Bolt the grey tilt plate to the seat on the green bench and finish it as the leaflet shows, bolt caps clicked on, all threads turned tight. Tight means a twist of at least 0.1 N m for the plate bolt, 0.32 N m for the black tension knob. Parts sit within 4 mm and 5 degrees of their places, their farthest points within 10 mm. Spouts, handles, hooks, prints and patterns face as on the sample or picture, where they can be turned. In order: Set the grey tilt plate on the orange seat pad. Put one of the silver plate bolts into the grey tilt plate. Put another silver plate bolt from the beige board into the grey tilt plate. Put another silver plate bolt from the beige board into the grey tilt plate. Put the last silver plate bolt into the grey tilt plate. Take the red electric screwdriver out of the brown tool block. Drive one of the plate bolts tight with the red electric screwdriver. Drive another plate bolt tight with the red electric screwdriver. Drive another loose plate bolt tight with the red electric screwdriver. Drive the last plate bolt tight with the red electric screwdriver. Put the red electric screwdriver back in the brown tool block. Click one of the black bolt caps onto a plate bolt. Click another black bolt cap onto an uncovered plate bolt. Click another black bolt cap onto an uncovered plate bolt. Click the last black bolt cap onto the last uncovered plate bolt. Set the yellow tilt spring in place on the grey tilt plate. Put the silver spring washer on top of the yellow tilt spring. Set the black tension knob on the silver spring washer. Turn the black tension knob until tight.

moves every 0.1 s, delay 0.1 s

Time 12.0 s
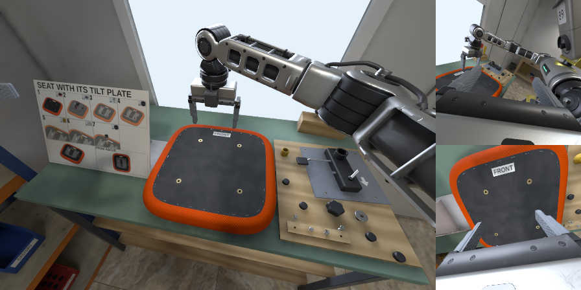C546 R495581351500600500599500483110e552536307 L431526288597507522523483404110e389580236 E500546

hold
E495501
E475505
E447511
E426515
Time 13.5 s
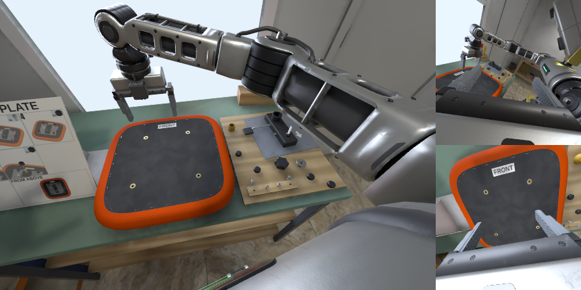C550 R452580342500600500598500519110e521534322 L415524261583507555556483419110e394579196 E479550

R523479506500521500500
R535481509500529500500
R542486512500532500500
R544492512499533500500e540495509
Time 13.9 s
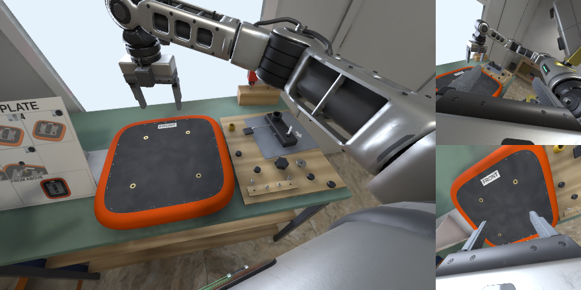C550 R461572345500600500599500490088e529532325 L415524261583507555556483419110e394579196 E479550

R545496512499533500500e544492506
R545497512500533500500e542497503
R544499512500532500500e540501500
R544502512499532499500
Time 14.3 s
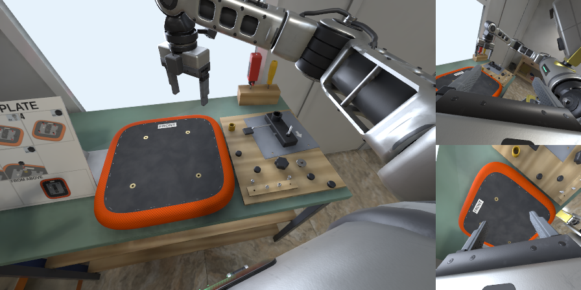C550 R481569350499600500582501443088e548530328 L415524261583507555556483419110e394579196 E479550

R544503512499533499500
R545505512500533500500
R545506512500532500500
R544506512499532500500
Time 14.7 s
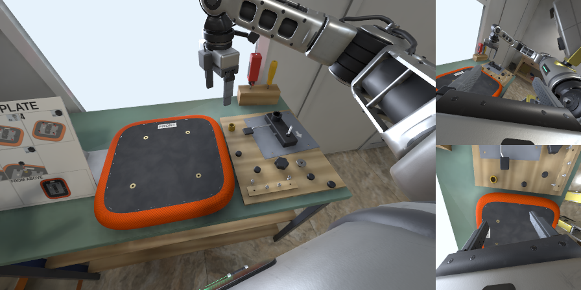C550 R500571356500600500545500411088e564532326 L415524261583507555556482419110e394579196 E479550

R543508512499532500500
R543510512500532500500
R544512512500532499500e529501487
R543512512500533499500
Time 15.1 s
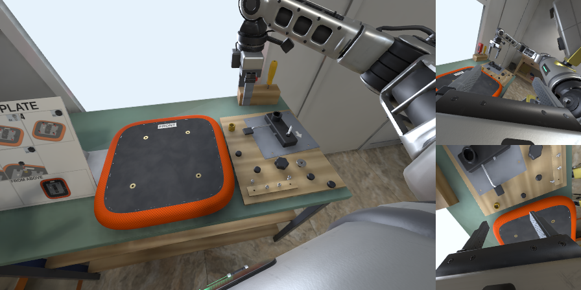C550 R520574361499600500498500400088e578535322 L415524261583507555556483419110e394579196 E479550

R542514512500533500500
R542517511500532500500
R541519511500532500500
R539521511500532500500
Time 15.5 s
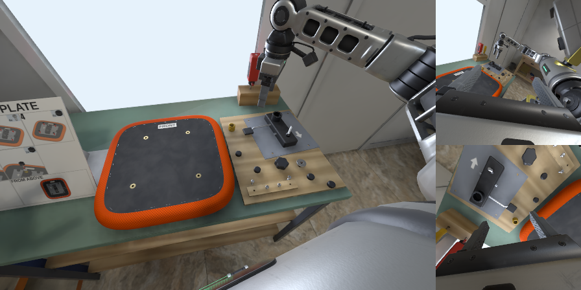C550 R538581367500600500450500413088e589536316 L415524261583507555556483419110e394579196 E479550

R537525510500532500500
R534529509500531500500
R527532507500528500500
R520532505500524500500
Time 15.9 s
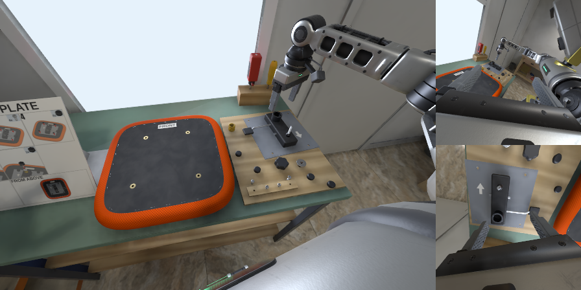C550 R555592371500600500415500447088e595539311 L415524261583507555556483419110e394579196 E479550

R511527503500518500500
R505520502500512500500
R501512501500506500500
R499506500
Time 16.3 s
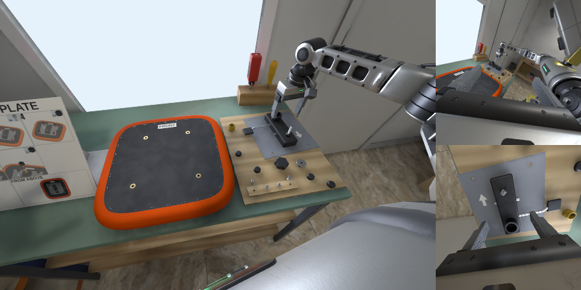C550 R561603373500600500404499473088e596542310 L415524261583507556556483419110e394579196 E479550

R499502500
hold
hold
R500511500
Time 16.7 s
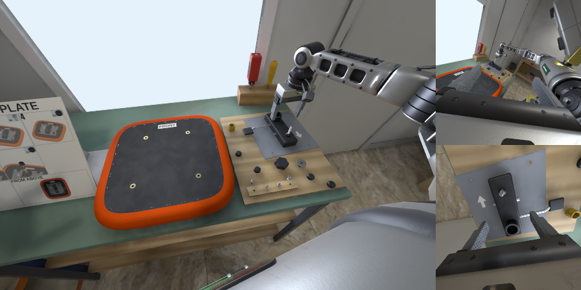C550 R560605373500600500403500475088e596543310 L415524261583507555556483419110e394579196 E479550

R500523500500499499500
R500532500500498499500
R500534501
R500530500
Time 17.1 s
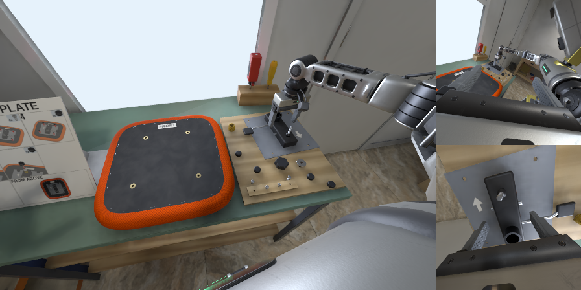C550 R560616373500600500404500473088e594546311 L415524261583507555556483419110e394579196 E479550

R500521500
R500511500
R501505500
R500501500
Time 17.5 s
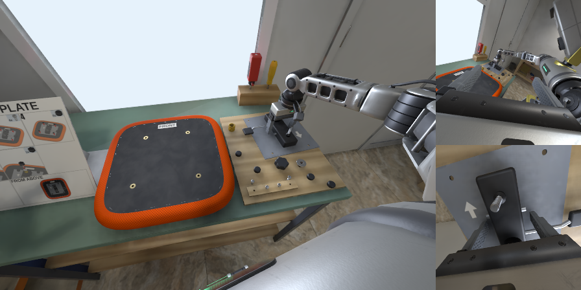C550 R561623373500600500404500473088e592550311 L415524261583507555556483419110e394579196 E479550

hold
hold
hold
R500500500500500500460
R500500500500500500460
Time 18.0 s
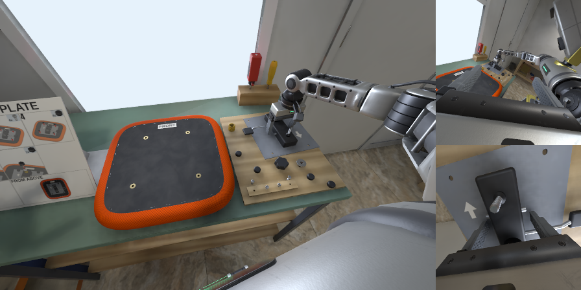C550 R561624373500600500404500473088e592550311 L415524261583507555556483419110e394579196 E479550

R500500500500500500460
R500500500500500500490
R500498500500500500490
R500495500500500500490
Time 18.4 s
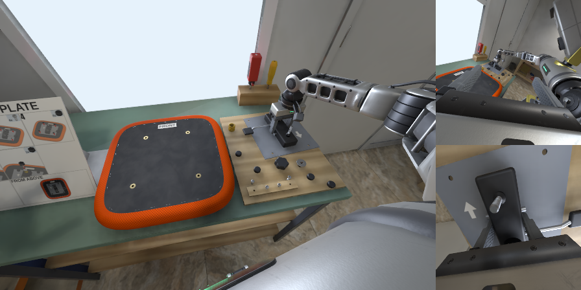C550 R560624373500600500404500473056e592550311 L415524261583507555556483419110e394579196 E479550

R500492500
R500488500
R500483500
R499476501
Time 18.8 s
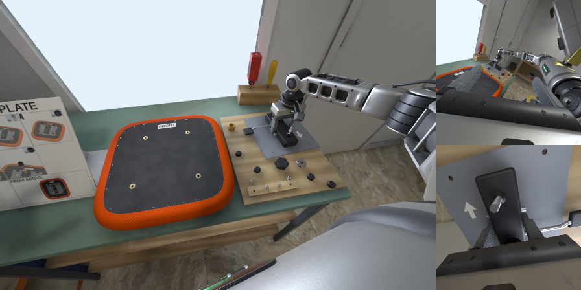C550 R561623372501600499404501473056e592549310 L415524261583507555556482419110e394579196 E479550

R498472502
R498464501
R497463499501497501500
R493465497501492501500e505488500
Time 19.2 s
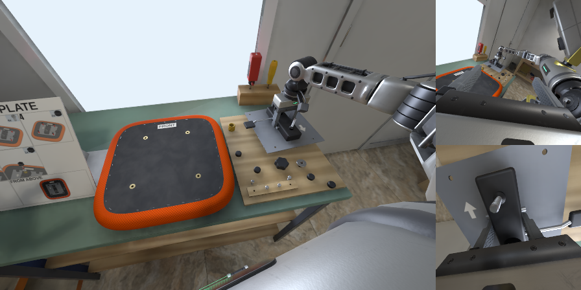C550 R560613372501600500404501472056e594547310 L415524261583507555556482419110e394579196 E479550

R483470493500484500500e501490502
R472470490500476500500e498493503
R464472486500470501500e494495506
R461476485501468501500e492496507
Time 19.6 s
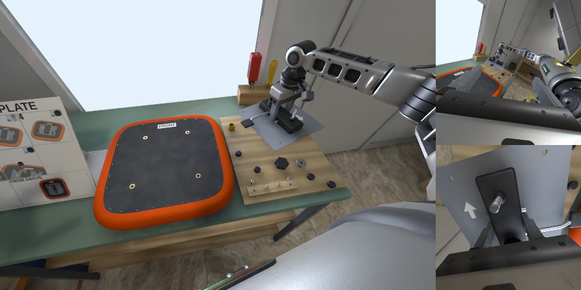C550 R552602369501600499416500446056e594543310 L415524261583507555556482419110e393579196 E479550

R460480485501468501500e489497509
R460483485500469500500e487496510
R459485484500469500500e484498511
R459486484500469500500e482500511
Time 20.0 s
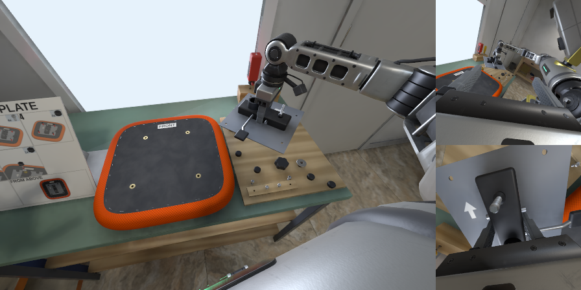C550 R535597363501600500452500412056e590542314 L415524261583507555556482419110e394579196 E479550

R459487484500469500500e479500512
R459489484500469501500e478499512
R459490484500469501500e478498511
R459491484500469500500e474500511
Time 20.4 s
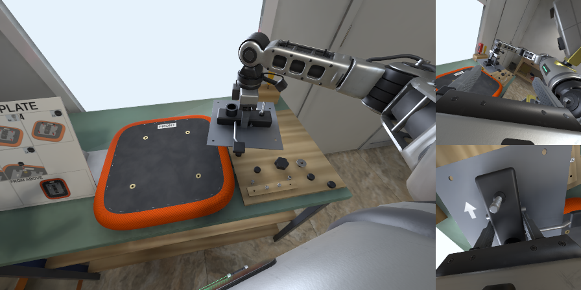C550 R517595356500600500499500400056e581543319 L415524261583507555556482419110e394579196 E479550

R459491484500469500500e471500511
R459492484500470501500e471498510
R460493484500470501500e469498509
R460495484500469500500e469499507
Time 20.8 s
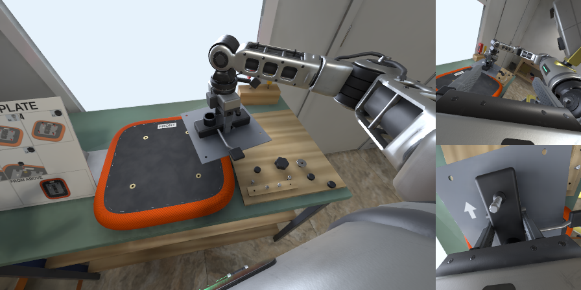C550 R500595349500600500546500411056e569544323 L415524261583507555556482419110e394579196 E479550

R459495484501468500500e466499506
R459496484501469500500e465500504
R460498484500469500500e464497503
R460500484500469500500e463497501
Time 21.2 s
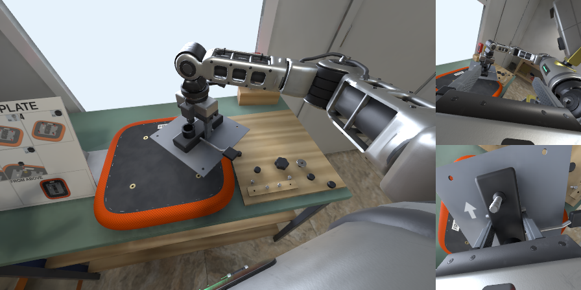C550 R482596342500600500582500443056e554545326 L415524261583507555556482419110e394579196 E479550

R461501485500469500500e465500498
R461503484500469501500e464501496
R464507486500471500500e466501494
R469511487501475500500e470503493
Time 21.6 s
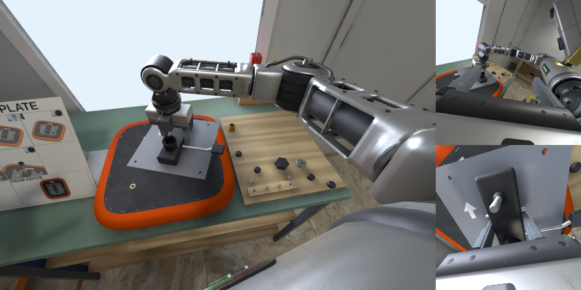C550 R463602335500600499600500494056e534546324 L415524261583507556556482419110e394579196 E479550

R477512491501480500500e477504493
R487511494500486500500e486504495
R495506498500492500500e492501498
R500501499e498499500
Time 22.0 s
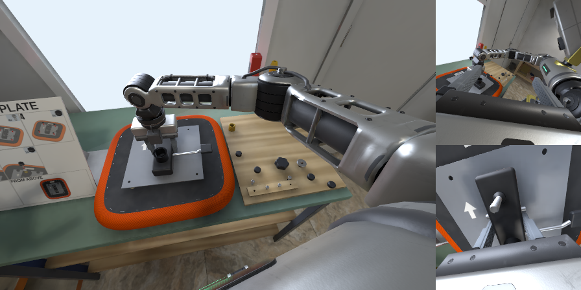C550 R456609332500600500599500517056e528548321 L415524261583507555556482419110e394579196 E479550

R500496499e500499500
R501494499501500500500e500498501
Re500497501
hold
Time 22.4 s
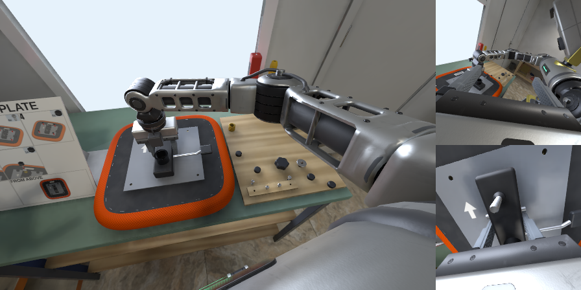C550 R456610332500600501598500518056e527549321 L415524261583507555556482419110e394579196 E479550

hold
hold
hold
R500492499
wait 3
R501495498500499500500
R501496498
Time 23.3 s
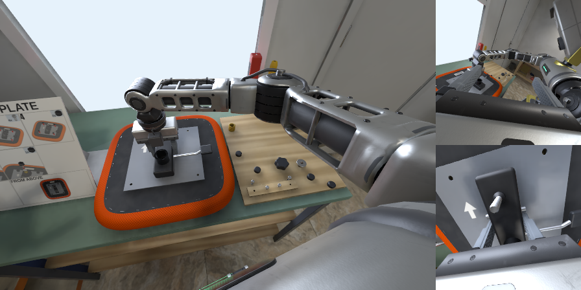C550 R456610332500600500598500518056e527549321 L415525261583507555556482419110e394579196 E479550

R501498499
R500497500
R500496499500500499500
hold
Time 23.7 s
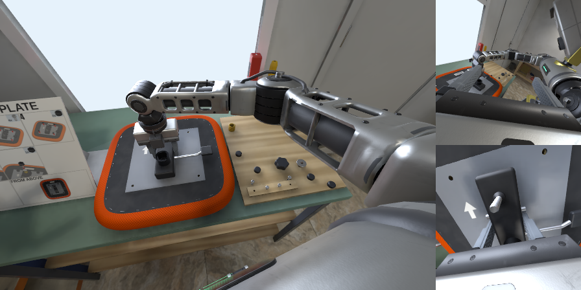C550 R456612332500600500598500519056e527550321 L415524261583507555556482419110e394579196 E479550

hold
R500492499
R500491499
R500490500
R499491501
R499494500
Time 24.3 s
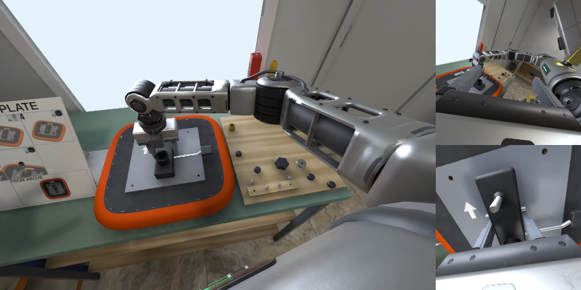C550 R456611332500600500598500519056e527549321 L415525261583507555556482419110e394579196 E479550

R500496500
R501496499
hold
hold
